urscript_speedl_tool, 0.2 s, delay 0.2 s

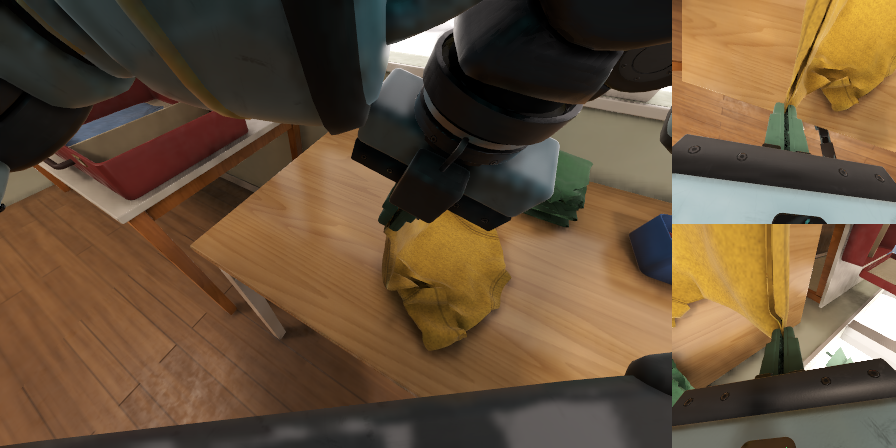R 210 183 391, -44 66 62, -77 -63 12, 3. L 61 177 160, -11 96 26, 86 23 -45, 3. Base. Head -5 50. Camera 419, 0 77 64, 100 0 0

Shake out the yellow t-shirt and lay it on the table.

speedl(in_tool([0.030, 0.025, 0.127, 0.40, 0.12, 0.09]), a=5) # right
rq_move(248) # right
speedl(in_tool([-0.010, -0.077, 0.106, -0.17, -0.11, 0.03]), a=5) # left
rq_move(255) # left
set_base([0.001, 0.001, 0.00])
set_head([0.00, 0.00])
